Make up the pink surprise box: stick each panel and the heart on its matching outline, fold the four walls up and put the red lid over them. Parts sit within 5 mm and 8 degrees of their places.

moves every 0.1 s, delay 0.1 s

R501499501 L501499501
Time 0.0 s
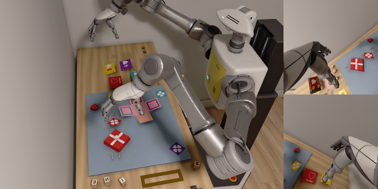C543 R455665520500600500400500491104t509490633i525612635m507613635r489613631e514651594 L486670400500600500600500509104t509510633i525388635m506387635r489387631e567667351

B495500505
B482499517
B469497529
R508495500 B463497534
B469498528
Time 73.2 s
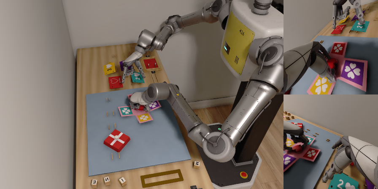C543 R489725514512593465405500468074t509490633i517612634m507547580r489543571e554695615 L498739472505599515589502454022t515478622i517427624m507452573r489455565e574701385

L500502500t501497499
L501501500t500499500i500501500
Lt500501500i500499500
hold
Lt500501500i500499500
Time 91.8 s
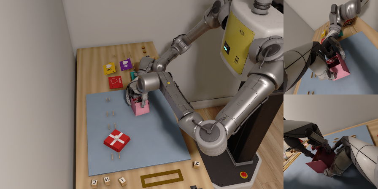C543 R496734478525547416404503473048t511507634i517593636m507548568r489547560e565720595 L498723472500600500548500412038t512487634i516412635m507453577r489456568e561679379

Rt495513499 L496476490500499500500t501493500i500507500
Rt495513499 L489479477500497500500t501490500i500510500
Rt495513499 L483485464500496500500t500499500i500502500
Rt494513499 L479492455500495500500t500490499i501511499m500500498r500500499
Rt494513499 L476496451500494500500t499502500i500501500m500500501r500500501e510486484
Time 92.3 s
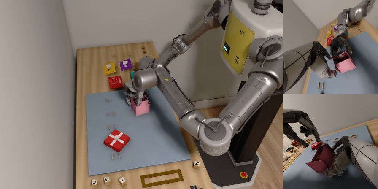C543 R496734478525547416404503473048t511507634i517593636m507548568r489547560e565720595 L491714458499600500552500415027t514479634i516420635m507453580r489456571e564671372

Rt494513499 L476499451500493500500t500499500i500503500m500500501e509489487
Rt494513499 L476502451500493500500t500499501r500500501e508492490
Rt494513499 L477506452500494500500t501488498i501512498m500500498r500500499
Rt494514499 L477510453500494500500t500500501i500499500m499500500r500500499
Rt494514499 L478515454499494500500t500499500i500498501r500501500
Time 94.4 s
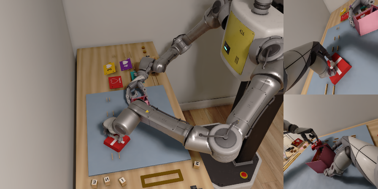C543 R496734478525547416404503473048t511507634i517593636m507548568r489547560e565720595 L472732420500600500566500425021t514475634i517423636m507453580r489457572e569673369

Rt494514499 L501499500t502491500i500508500
Rt494514499 Lt502489500i500511500
Rt494514499 Lt501496500i500506500
Rt494514499 Lt501496500i501506500
Rt494514499 Lt500498499i500504499
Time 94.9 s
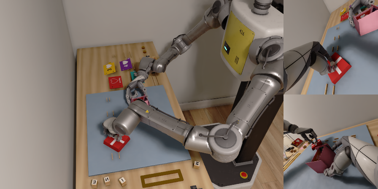C543 R496734478525547416404503473048t511507634i517593636m507548568r489547560e565720595 L472732420500600500566500425006t516465635i517433636m507453580r489457572e569673369

Rt494514499 Lt501492497i501509497m500500498r500500498
Rt494514499 Lt501487496i502513496m500500496r500500497
Rt494514499 Lt501487496i502512496r500500497
Rt494514499 Lt501488496m500500497r500500497
Rt494514499 Lt501488496i502512496m500500497r500500497
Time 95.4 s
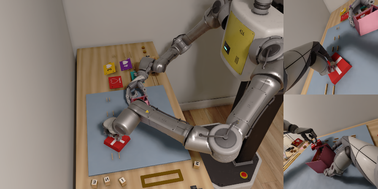C543 R496734478525547416404503473048t511507634i517593636m507548568r489547560e565720595 L472732420500600500566500425003t516463634i517435635m507453576r489456568e569673369

Rt494514499 Lt501487496m500500497r500500497
Rt494514499 Lt501487496m500500497r500500497
Rt494514499 L501494501t501487496i502513495m500500497r500499497
Rt494514499 L501488501t501487496m500500497r500499497
Rt494514499 L504479506500502500500t501487496m500500497r500499497
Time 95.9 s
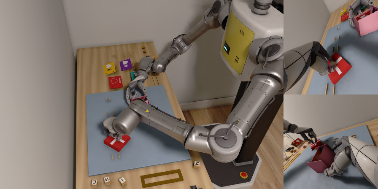C543 R496734478525547416404503473048t511507634i517593636m507548568r489547560e565720595 L472730420500600500566501425003t516463634i517436635m507452572r489456564e569673369

Rt494514499 L508472514500504500500t501486496m500500497
Rt494514499 L513470524500507500500t501486496m500499497r500499498
Rt494514499 L518471532500511500500t501486496e492486501
Rt494514499 L520473537500513500500t501487496i502513496r500498499
Rt494514499 L521477540500513499500t501487496
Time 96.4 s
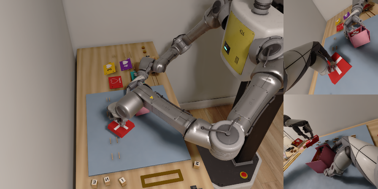C543 R496734478525547416404503473048t511507634i517593636m507548568r489547560e565720595 L479715433499600500553501415003t516463634i517435635m507451568r489454560e567665367

Rt494514499 L522480542500514499500t501487496
Rt494514499 L522482543500514500500t501487496
Rt494514499 L523485544500514500500t501487496
Rt494514499 L523488544501514499500t501487496
Rt494514499 L523492544501515499500t501487496
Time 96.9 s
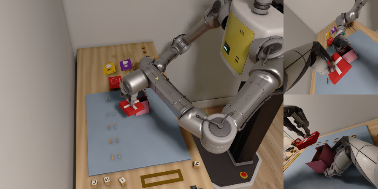C543 R496734478525547416404503473048t511507634i517593636m507548568r489547560e565720595 L490707454499600500533500405003t516463634i517435635m507451568r489453560e562664371

Rt494514499 L523498543500515500500t501487496
Rt494514499 L519507534500511500500t501487496
Rt494514499 L513513523500507500500t501487496
Rt494514499 L507511511501504500500t501487496
Rt494514499 Lt501487496
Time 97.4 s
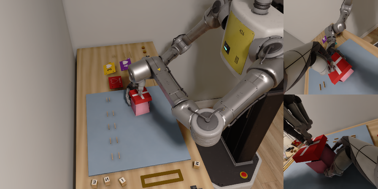C543 R496734478525547416404503473048t511507634i517593636m507548568r489547560e565720595 L499710472500600500513500401003t516463634i517435635m507451568r489453560e555666379

Rt494514499 Lt501487496
Rt494514499
Rt494514499
Rt494514499 L500505499500499499500
Rt494514499 L498512498500498499500
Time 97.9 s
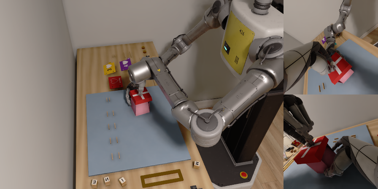C543 R496734478525547416404503473048t511507634i517593636m507548568r489547560e565720595 L499711472500600501513500401003t516463634i517435635m507451568r489453560e556668380

R501499500t494514499 L499514499
Rt494514499 L500512500
Rt494514499 L501509500
Rt495512500i501489500 L501507500
Rt498505500i500496500 L501505500
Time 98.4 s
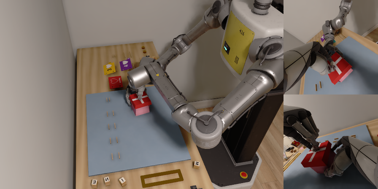C543 R496734478525547416404503473048t511507634i517593636m507548568r489547560e565720595 L498717471501600501514500401003t516463634i517435635m507451568r489453560e556671380

Rt500499500i500501500 L501503500
L501502500
Rt500499500i500501500 L502502500
Rt500499500i500501500 L502502500
Rt500499500i500502500 L501502500
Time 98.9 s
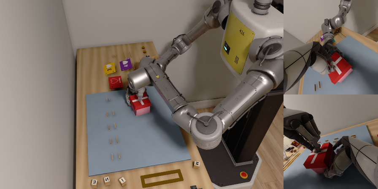C543 R496734478525547416404503473052t511504634i517595636m507548568r489547560e565720595 L498719471501600501514501401003t516463634i517435635m507451568r489453560e557672381

Rt499495500i500507500m500499503r500499502
Rt499491500i500510500m500499506r500498505 L501501500499500500500
Ri499508500m500500506r500499506
Rt499497500m500500507r500499506
Rm500500506r500499505 L501499500
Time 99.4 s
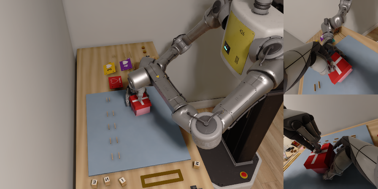C543 R496734478525547416404503473066t510495634i517606636m507548573r489545566e565720595 L498719471500600500514500401003t516463634i517436635m507451568r489453560e557672381

Rm500499505r500498504
Rm500500503r500499503
hold
Rt500499500i500501500 Lt502487496i502512496
R501499501t500498500i500502500 L501500500t501494498i501506498
R500499502i500502500 Lt500501500i499500500
R499499505 Li500499500
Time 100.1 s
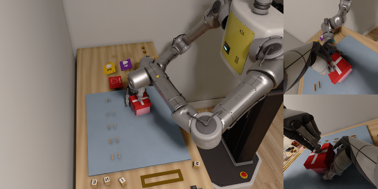C543 R496734479525547416404503473068t509494634i516608635m507547580r489543571e565719595 L498719471500600500514500401004t516464634i518435635m507451568r489453560e556672381

R498499508 L501500499i500499500
R496498511 Lt500501500i500499500
R494495516 L501499500i500498500
R492491520 L501497500t499505500i499495500m500500501r500501501
R492487522 L501493500t499508500i499490500m500501505r500502505
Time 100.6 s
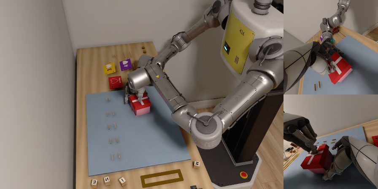C543 R493733485525547416404503473069t509493634i516609635m507547580r489543571e564715602 L498719471501600500514500401007t516466634i517433635m507451568r489453560e556672381

R492483522 L502486500t498511500i499489500m500501504r500503507
R493480520 L502478499t498510500i499490500m500501508r500503507
R494479517 L502468496t499507500m500500507r500501506
R495480515 L504459492m500500506
R496481512 L508457484m500500504
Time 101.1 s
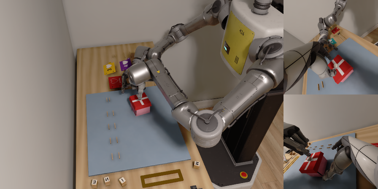C543 R489725495525547415404503473069t509493634i516609635m507547580r489543571e561707610 L498710471500600500514500401026t514478634i516419635m507453576r489457569e556667379

R497482509 L511461476r500500501
R499487505 L510473478
L506487489
hold
hold
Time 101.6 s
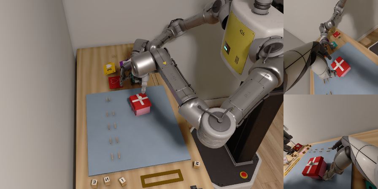C543 R488717499525547416404503473069t509493634i516609635m507547580r489543571e559701614 L502694462500600500514500401028t514480634i516419635m507453580r489457571e559658372

hold
hold
hold
hold
hold
